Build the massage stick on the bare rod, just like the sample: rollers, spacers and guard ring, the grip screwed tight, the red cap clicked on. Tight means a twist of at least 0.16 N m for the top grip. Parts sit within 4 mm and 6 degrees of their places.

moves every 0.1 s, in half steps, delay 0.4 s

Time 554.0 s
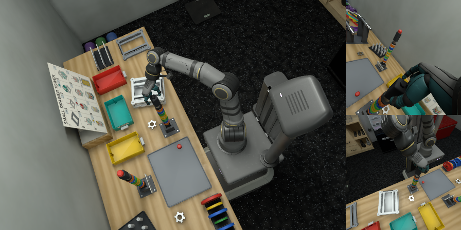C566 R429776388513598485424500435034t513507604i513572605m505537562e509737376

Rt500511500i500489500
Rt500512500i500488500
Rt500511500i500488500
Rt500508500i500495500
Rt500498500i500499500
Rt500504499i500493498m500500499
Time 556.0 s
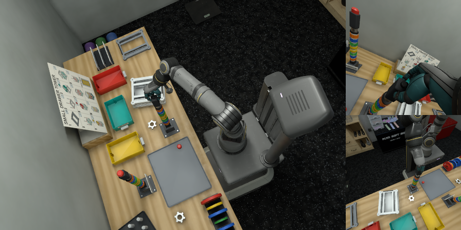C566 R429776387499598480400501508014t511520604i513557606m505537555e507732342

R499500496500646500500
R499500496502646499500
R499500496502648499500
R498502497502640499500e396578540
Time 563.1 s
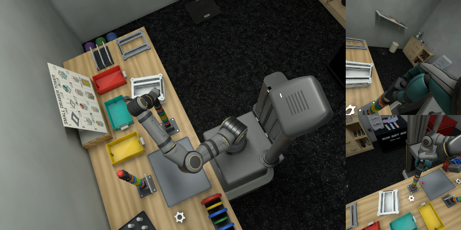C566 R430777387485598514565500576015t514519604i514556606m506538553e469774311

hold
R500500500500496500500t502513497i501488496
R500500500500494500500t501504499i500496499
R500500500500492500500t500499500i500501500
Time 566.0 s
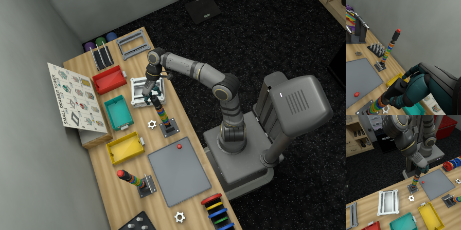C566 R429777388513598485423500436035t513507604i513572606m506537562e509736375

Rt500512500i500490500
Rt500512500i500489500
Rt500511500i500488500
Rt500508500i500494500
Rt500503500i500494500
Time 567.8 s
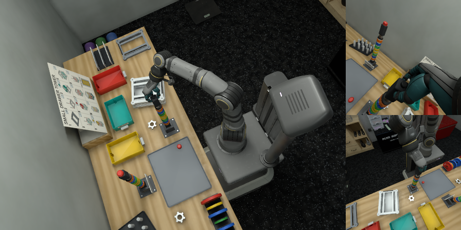C566 R429777387507598481405500468014t511520604i513557605m506537556e511732363

R503498498501646502500
R500500497503646500500
R500500497502646499500
R499500496502646499500
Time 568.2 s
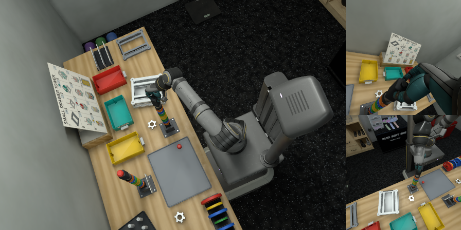C566 R430777387491598482413501549014t512520604i513557605m506537554e504737325

R498500497502646499500e385606509
R498500497502640499500
R499502498500628497500
R500500497499606498500e441508558
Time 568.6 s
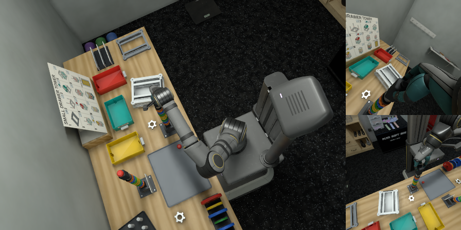C566 R430777387480598495479501598015t512519604i513557605m506538553e490758305

R500500497499576498500e470480548
R500498497499546498500
R499498498499522498500
hold
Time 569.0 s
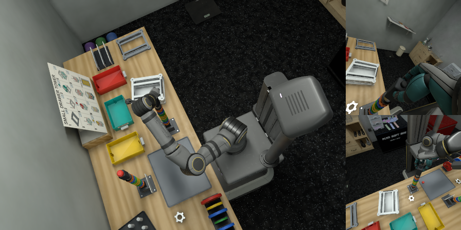C566 R429777387482598510548500588015t513519604i513557605m506538553e472773309

hold
hold
R500500500500500500500
hold
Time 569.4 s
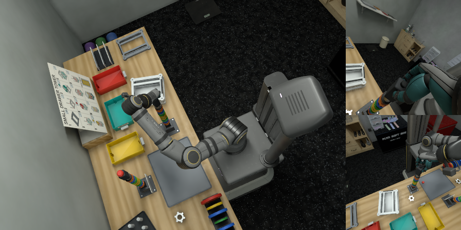C566 R430777387487598515575500566015t513519604i513557605m506538553e468771315

Rt500509498i501492498
R500500500500498500500t499500500i500500501
R500500500500494500500t500499500i500501500
R500500500500492500500t500498500i500501500
R498498501500484500500t500498500i500501499
R498498501500474500500t500497500i500502500
R500498503500446500500t500492500i500509500m500499503
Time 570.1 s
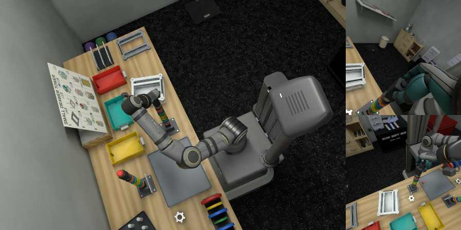C566 R430777387487598515575500566017t513519604i512558606m506538553e468771315

R502496503500412500500t500490500i500512500m500500505
R502496503500382500500m500500505
R502496503500366500500t500496500m499500505
R501498504500358500500m499500504e627402497
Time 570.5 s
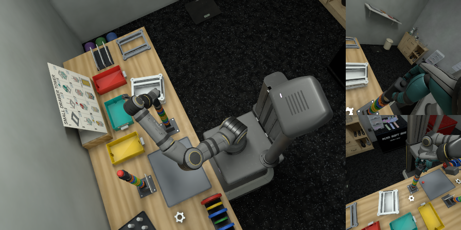C566 R430777387486598513567500574020t513516604i512560606m506538553e470770313

R499498506501356502500m500499504
R497500507501354502500
R495502506501356502500
R495506506500356500500e571406641
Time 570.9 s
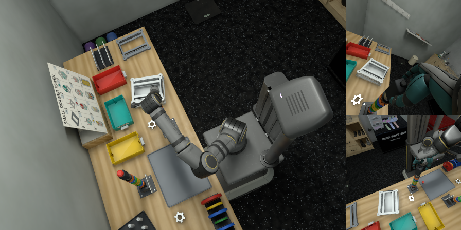C566 R430776387481598500506501600034t513507605i512571605m505537559e484762306

R493506505500356500500e523434642
R493504505501354502500e499454652
R494500502500352503500
R496498501500360503500
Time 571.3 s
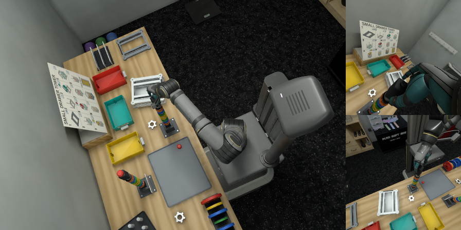C566 R430775387485598487437501578034t513507605i512571605m505536562e505742316

R497498502500372503500
R497498502500396503500e497526668
R497500502498426501500
R498502501498456501500
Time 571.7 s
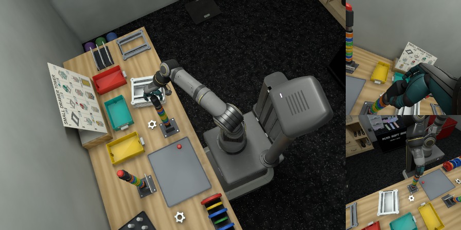C566 R429777387503598480400502493034t513507605i512572605m506536562e509732341

R499502498500478500500
hold
hold
hold
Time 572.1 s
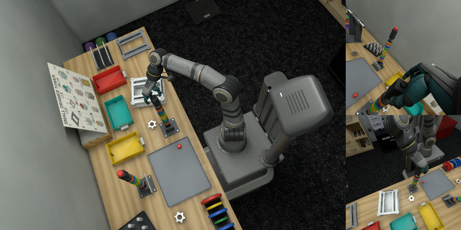C566 R429777387511598484418500442034t513507605i512572605m506536562e510735371

Rt500503500i500498500
Rt500508500i500492500
Rt500512500i500488500
Rt500511500i500488500
Rt500510500i500494500
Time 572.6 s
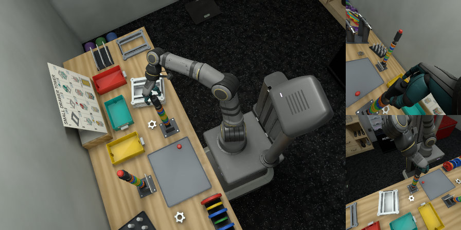C566 R429777387513598486424500435034t513507605i512572605m506536562e509736375

Rt500503500i500494500
Rt500500499i501496499
Rt501506498i502489497m500500498
Rt501514496i502485495m500500497
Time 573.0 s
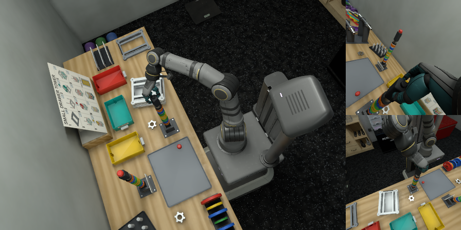C566 R429777387513598485424500435017t513518605i512560606m506536562e509736375

Rt501517496i502485496
R498498501500504500500m500500497
R498498501500520500500m500500497
R500498500500544500500
R502498499500578500500t502516496m500500497
R502500499500608500500e497476317
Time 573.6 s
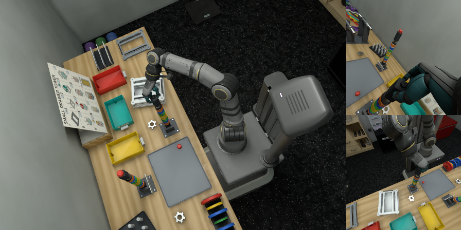C566 R429777387513598485424500435015t513519604i513556605m506536560e509736375

R503502500500630500500
R503500500500640500500i502485495m500500498e466528280
R504500502501644502500
R503498500501646502500
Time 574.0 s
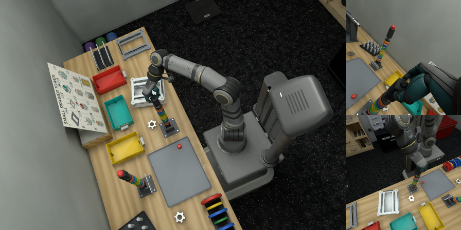C566 R429777387509598483412500453014t512519604i513557605m506536557e511733366

R503498498501646502500t504516496m500501499
R500500497500646500500
R500500497502646499500
R500500497502646499500
